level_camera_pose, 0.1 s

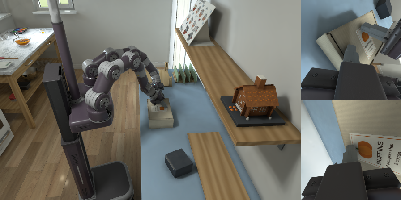R 114 900 1193, 65 76 4, -76 65 -5, 0. L 84 900 1295, 23 57 -79, -58 -57 -58, 0. Base. Camera 997, 0 58 82, 100 0 0
R529725548565576504424565495000 L521725574523557421442443442000 B500500500

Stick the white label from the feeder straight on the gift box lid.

R524726548565576504424565495000 L521726573522557421442443442000
